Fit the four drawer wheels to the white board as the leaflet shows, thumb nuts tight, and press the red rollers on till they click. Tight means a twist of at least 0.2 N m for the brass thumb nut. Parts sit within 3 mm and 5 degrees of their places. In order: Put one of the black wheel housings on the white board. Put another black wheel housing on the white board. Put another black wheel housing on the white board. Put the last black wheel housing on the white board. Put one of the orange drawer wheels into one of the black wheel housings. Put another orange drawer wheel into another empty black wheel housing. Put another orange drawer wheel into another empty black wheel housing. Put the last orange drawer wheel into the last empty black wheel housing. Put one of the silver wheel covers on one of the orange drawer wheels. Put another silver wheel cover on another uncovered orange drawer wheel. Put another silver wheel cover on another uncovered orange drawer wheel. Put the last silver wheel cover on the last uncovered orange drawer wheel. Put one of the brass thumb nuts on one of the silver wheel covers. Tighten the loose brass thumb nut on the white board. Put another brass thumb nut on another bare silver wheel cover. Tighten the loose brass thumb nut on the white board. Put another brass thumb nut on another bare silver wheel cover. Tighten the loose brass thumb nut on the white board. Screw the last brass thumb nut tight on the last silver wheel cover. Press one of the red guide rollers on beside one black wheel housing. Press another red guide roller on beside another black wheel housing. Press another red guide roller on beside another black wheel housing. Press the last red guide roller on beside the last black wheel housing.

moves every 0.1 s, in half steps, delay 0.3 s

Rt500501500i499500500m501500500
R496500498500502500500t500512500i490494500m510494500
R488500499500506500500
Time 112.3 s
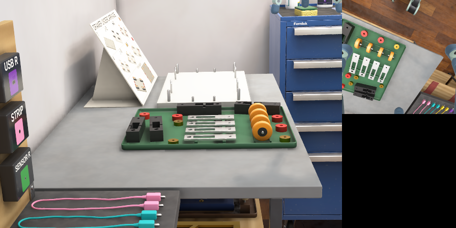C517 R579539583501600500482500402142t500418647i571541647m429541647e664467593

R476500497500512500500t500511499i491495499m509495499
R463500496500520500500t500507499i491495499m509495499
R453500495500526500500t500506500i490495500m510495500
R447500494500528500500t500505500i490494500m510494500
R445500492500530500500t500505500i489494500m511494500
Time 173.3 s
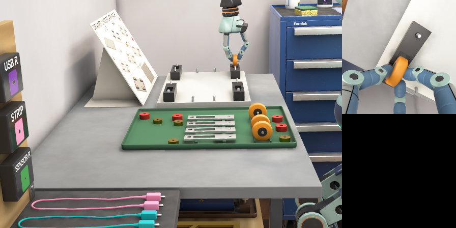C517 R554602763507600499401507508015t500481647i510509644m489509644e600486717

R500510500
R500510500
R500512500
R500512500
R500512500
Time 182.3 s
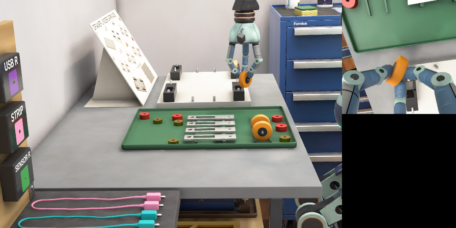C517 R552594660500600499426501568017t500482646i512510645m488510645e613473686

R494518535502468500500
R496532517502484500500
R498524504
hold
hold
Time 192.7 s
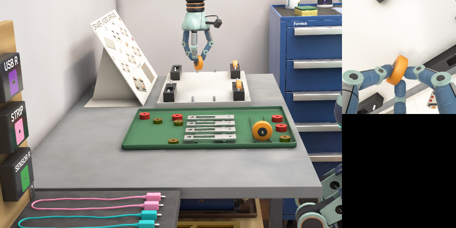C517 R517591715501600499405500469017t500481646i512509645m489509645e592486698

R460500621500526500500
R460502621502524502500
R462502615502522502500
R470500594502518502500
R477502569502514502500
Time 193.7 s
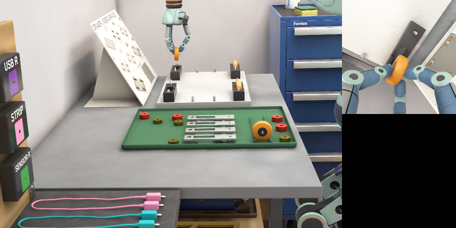C517 R500594768500600499400500507017t500481646i512509645m489509645e575515725

hold
hold
R500504498
R498508496500500498500
R498510496
R496512496500500498500
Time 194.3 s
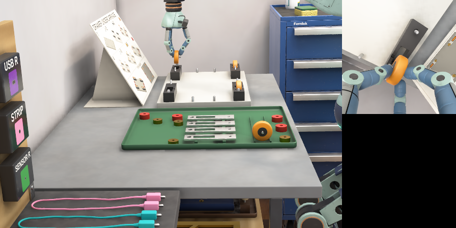C517 R500596768500600499400500507017t500481646i512509645m489509645e574517726

R498510498500500498500
R500510500
R500512500
R500512500
R500512498
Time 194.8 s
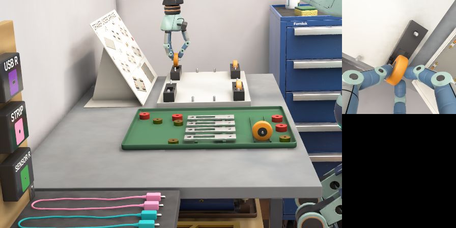C517 R500599768502600499400502507017t500481646i512509645m489509645e573519726

R500512500
R500512500
R500510500
R500510500
R500510500
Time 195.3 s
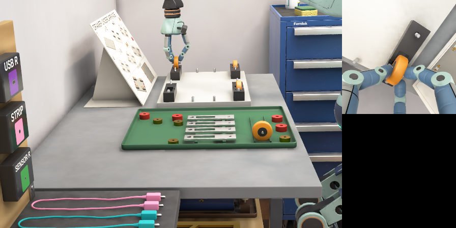C517 R500602767502600499400502507017t500481646i512509645m489509645e572520726

R500510500
R500510500
R500512500
R500512500i497495498m503494498
hold
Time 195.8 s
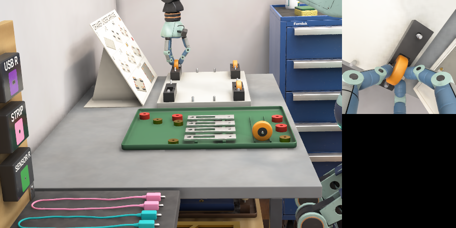C517 R500605768502600499400502507017t500481646i512509645m489509645e572521726

R500502500
R500502500i496496498m504495498
hold
Rt500506498i497497498m504496498
Rt500502499i499499499m502498499
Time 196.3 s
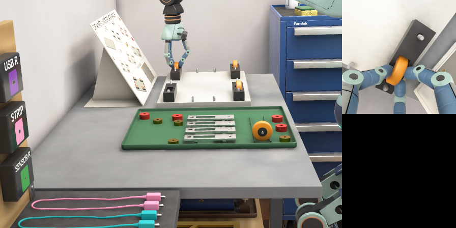C517 R500607768502600499400502507016t500481646i512509645m489509645e572522726

Rt500499500i501500500m499500500
Rt500497500i503501500m497501500
Rt500495500i505502500m495502500
Rt500495500i508503501m491503501
Rt500497500
hold
R500498500i503500501
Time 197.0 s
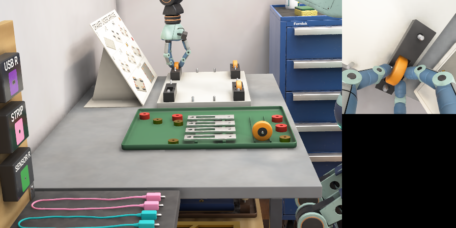C517 R500607768502600499400502507022t500478646i514510645m487510645e571522726

R500480500i502500501
R500458500m499500500
R505458487500498500500
R509470469500496500500t500499500i501501500m498500500
R516486442500490500500
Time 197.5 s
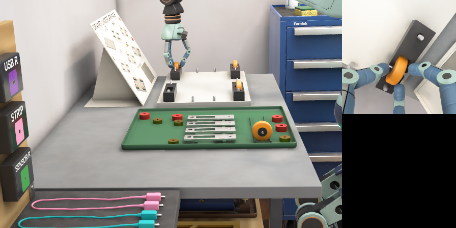C517 R500605768502600499400502507033t500475646i521512646m479513646e572522726

R525494415500484500500
R531498396500480500500
R534500384500478500500
R535500378500478500500
R537500377500476500500
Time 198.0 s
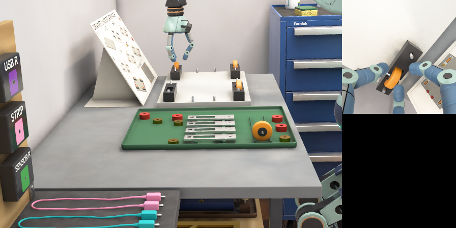C517 R503599756502600499400502500036t500474646i522513646m478513646e576509719

R537500377498474498500
R535500378498472498500
R535500378498472500500
R537500377498470500500
R537498377500468500500
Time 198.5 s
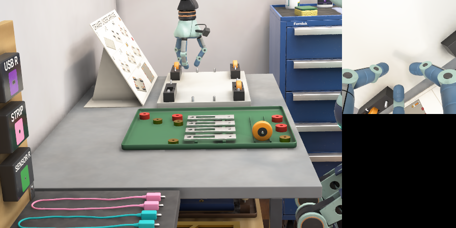C517 R513599723501600500403501478036t500474646i522513646m477513646e585493703

R536498380500468498500
R536500380498468498500
R537500375498468500500
R537500375498466500500
R535500378498466500500
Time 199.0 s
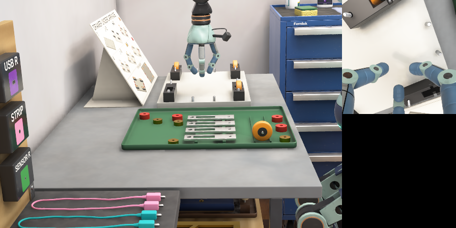C517 R523599690501600501413501451036t500474646i522513646m477513646e593485690

R536500380498466498500
R536500380498464498500
R537500375498464500500
R537500375498464500500
R537500377498466500500
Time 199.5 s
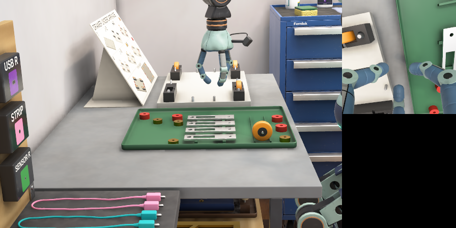C517 R532598656500600501433501426036t500474646i522513646m477513646e597482680

R537500375498466500500
R535500378498468498500
R535500378498468498500
R536500380498470500500
R536500384498472500500
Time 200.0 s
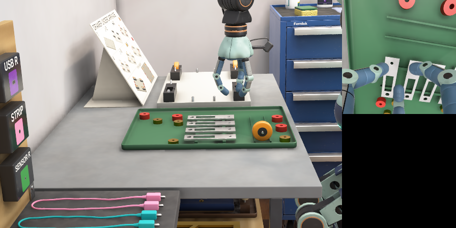C517 R542598623500600501461501408036t500474646i522513646m477513646e597484667

R530500400498476500500
R524502423498482500500
R513512454498488500500
R506526479
R501522492
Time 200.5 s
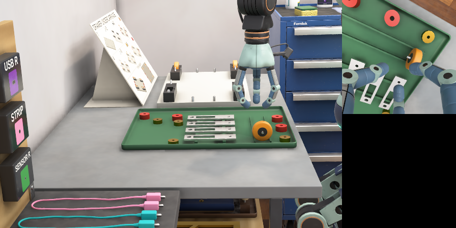C517 R552598591500600501487501401036t500474646i522513646m477513646e597491650

R500510498
hold
hold
R500506500
R500512500
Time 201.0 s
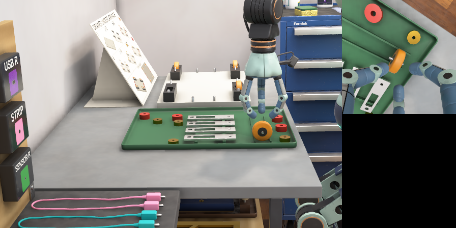C517 R554603585500600500492500400036t500474646i522513646m477513646e596494645

R500520502
R500526502
R500528502
R500526500
R500516500500498500500
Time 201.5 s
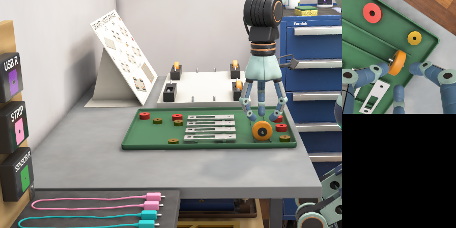C517 R554605585500600500492500400036t500474646i522513646m477513646e596495645

R500508500
hold
hold
Rt500505500i496497500m505498500
Rt500510500m508496500
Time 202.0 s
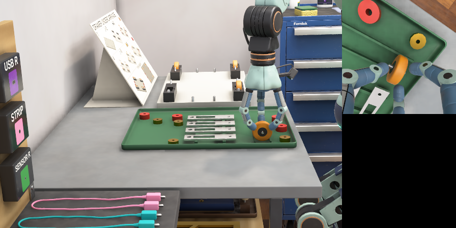C517 R554610585500600500493500400036t500474646i522513646m477513646e594497644

Rt500505500m504498500
Rt500505500i496498500m504498500
Rt500501499i499499499m501499499
Rt500505498i495497498m505497498
Rt500507497i492495496m508495496
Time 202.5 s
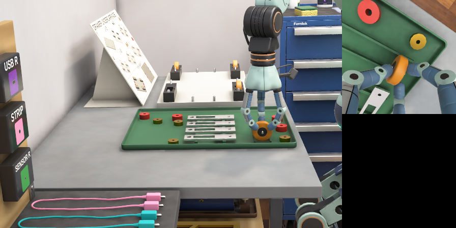C517 R554610585500600500493500400026t500480647i519511647m482510647e594497643

hold
Ri494495497
Rt500507497i498496498m503495498
Ri499496499
R500498500i496496498m504495498
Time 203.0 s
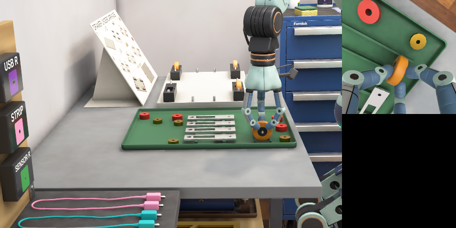C517 R554610585500600500493500400019t500482646i514510645m487510645e594497643

R500490500
R498478502
R491464513500506500500
R481454530500514500500
R468450556500526500500
R452450579500536500500
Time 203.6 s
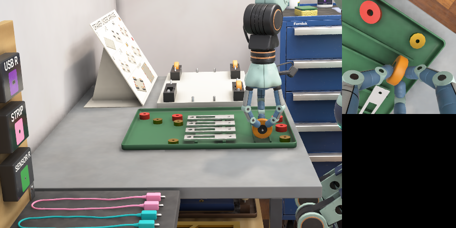C517 R554608585500600500493500400018t500482646i514510645m487509645e595496644

R444452594500542500500
R438456603500546500500
R437472605502548500500
R433486608502550500500
R435496605500550500500
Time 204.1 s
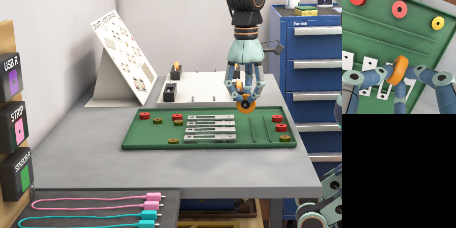C517 R543595602500600499467499406018t500482646i513510645m487509645e596489657

R435498607500550500500
R435500607502550500500i498496498
R437500605502550500500
R435500607502548500500
R435500607500548500500
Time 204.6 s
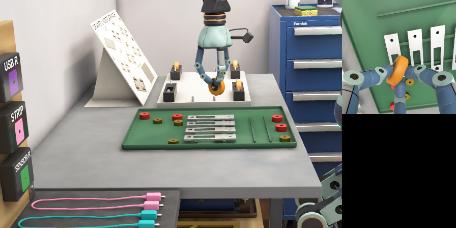C517 R526591631500600499428499431018t500482646i513510645m487509645e592487670

R435502607500548500500
R437500605502546502500
R438500603502544502500
R440500599502542502500
R452500581500534500500
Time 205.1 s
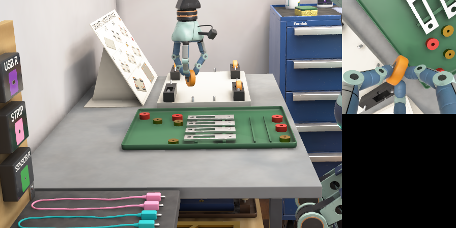C517 R509591660501600499405500470018t500482646i513510644m487509645e585492679

R464504560500524500500
R478518537502514502500
R490530517502508502500
R498524504
Ri499495499m504495497
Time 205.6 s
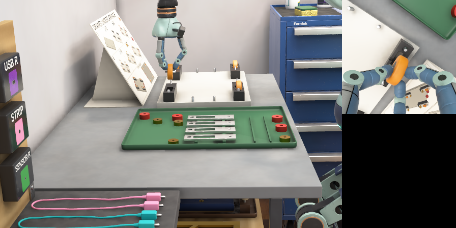C517 R495591684501600499400501504018t500482646i513510644m487509645e576500688

hold
Ri497497499m504496498
hold
R502504500500498498500
R504508500
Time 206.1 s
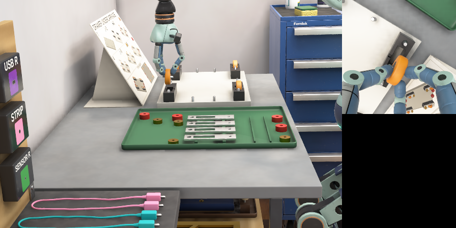C517 R493596686500600500400500508018t500482646i514509645m488509645e575502688

R504510500500498496500
R504510500
R502512500
R500512500
R500512500t500506498i497496498m503495498
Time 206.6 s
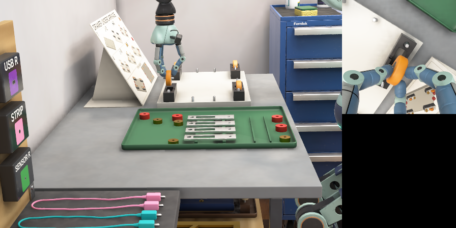C517 R494597686502600500400502507018t500482646i513510645m488510645e574503688

R500510500
R500510500
R500512500
R500512500
R500510500
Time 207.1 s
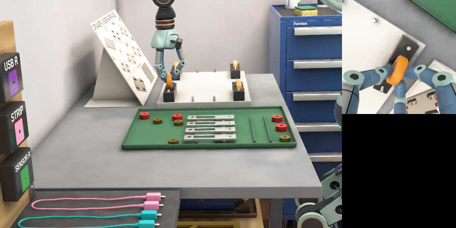C517 R494600686502600500400502506018t500481647i513510645m488509645e573504688

R500510500
R500512500
R500512500
R500512500
R500512500
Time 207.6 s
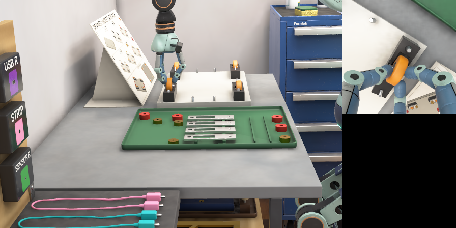C517 R494603686502600500400502506018t500481647i513509645m488509645e572505688

R500510500
hold
hold
Rm503496498
R500502500t500503499i499499499m501498499
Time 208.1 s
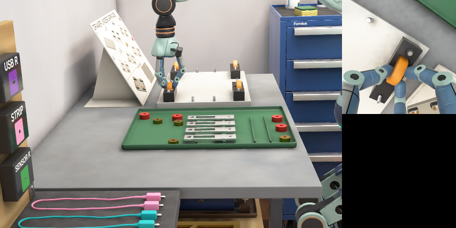C517 R494607686502600500400502506018t500481647i513510645m488509645e571506688

Rt500499500i501500500m499500500
Rt500497500i502501500m498501500
Rt500495500i504502500m496502500
Rt500494500i507503501m493503501
Rt500496500i506502501m493502501
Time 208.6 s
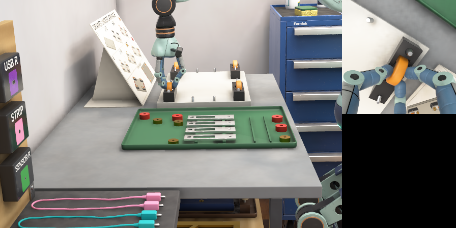C517 R494607686502600500400502506019t500481647i513510645m487510645e571506688

Ri504501501m495501501
R500498500i502500501
R500482500
R500462500i501500501
R503458488500506500500
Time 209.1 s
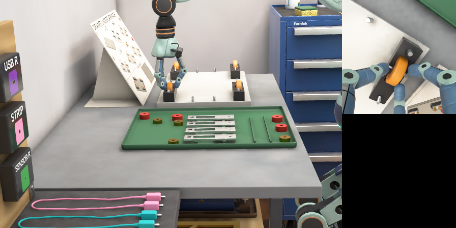C517 R494607686502600500400502506032t500475647i520513645m480512646e571506688

R507472469500514500500t500498500i503501500m497501500
R512484440500528500500t500488500i511506500m489506500
R521494411500542500500t500489500
R526500389500552500500
R529500374498558500500
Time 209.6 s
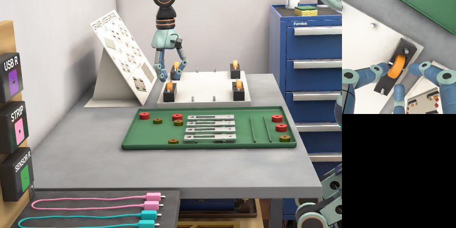C517 R495599683502600500401502511035t500474647i522513647m479513646e574503687

R529500370498560500500
R530500368498562500500
R531500370498564500500
R530500368500564500500
R531508370500562500500
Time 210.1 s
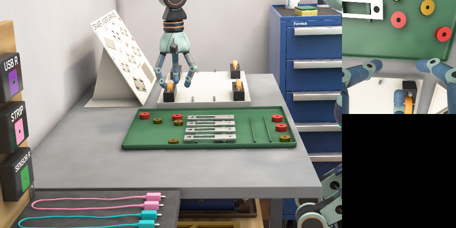C517 R501599653501600500417501556058t500463647i532519647m469518646e577500675

R532518368498564500500
R531530370498564500500
R529542374500562500500
R525546393500554500500
R519546416498544500500
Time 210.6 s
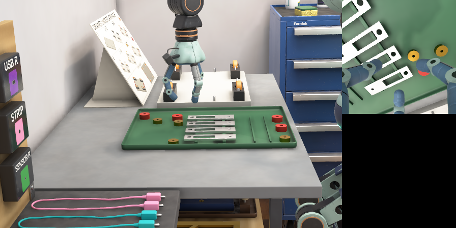C517 R510600617501600500462500593058t500463647i532519647m468518646e579504658

R513532448498528500500
R507518473498514500500
R501506492
hold
hold
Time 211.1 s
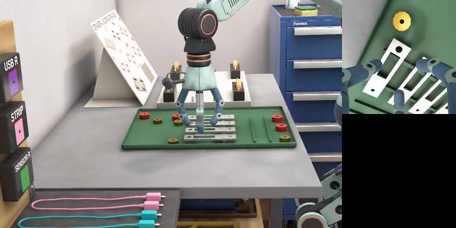C517 R516611592501600500506500600058t500463647i532519647m468518646e578517643

R500506500
R500510500
R498516500
R496520500500498502500
R498522500
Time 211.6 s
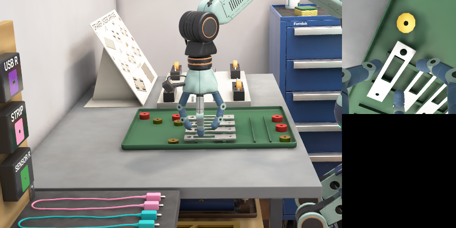C517 R516613590500600500508500600058t500463647i532519647m468518646e578517643

R500518500
R500512500
R498506500
hold
hold
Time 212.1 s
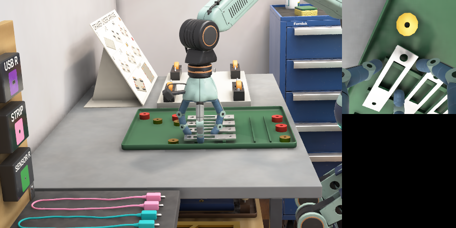C517 R516618590500600500507500600058t500463647i532519647m468518646e577520642

Rt500505500i496497500m504498500
hold
Rt500505500i496497500m504498500
Rt500505500i496498500m503498500
Rt500502499i498499499m501499500
Rt500505498i494497498m505497498
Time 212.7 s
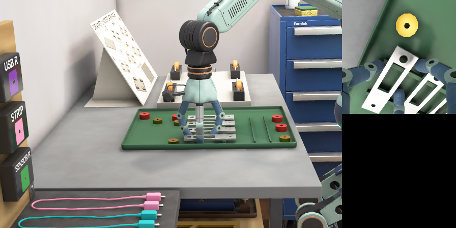C517 R515618590500600500507500600052t500466647i530517647m471517646e576520642

Rt500507497i492495497m507495497
Ri494495498
Rm505495499
Rt500507498i497495499
Rm503496499
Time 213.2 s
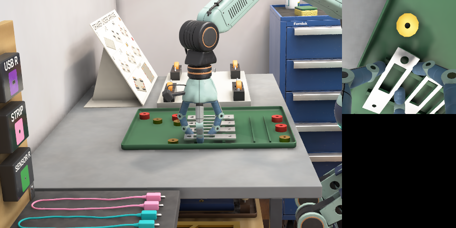C517 R515618590500600500507500600043t500469646i524516645m476516645e576520642

R500498500i498495499m502495499
R500490500
R500478502500498500500
R506464515500490500500i496496498m504496498
R514454537500480500500
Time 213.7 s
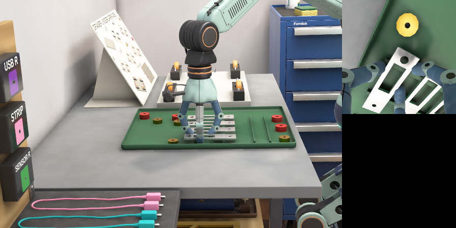C517 R515618591500600500507500600042t500469646i524515645m477515645e577520642

R523448568500464500500
R530448593502450500500
R538452613502440500500
R541458622502434500500
R544470628502434500500
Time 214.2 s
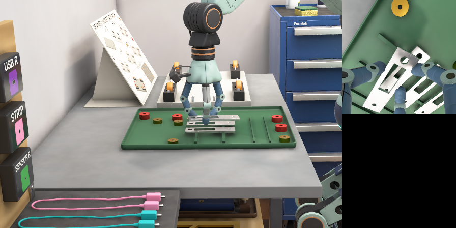C517 R519607601499600500486500599041t500469646i523515645m477515645e580509649

R544484630502434498500
R542496630502434498500
R542500628504436500500
R544500628504440500500
R544500630502442498500
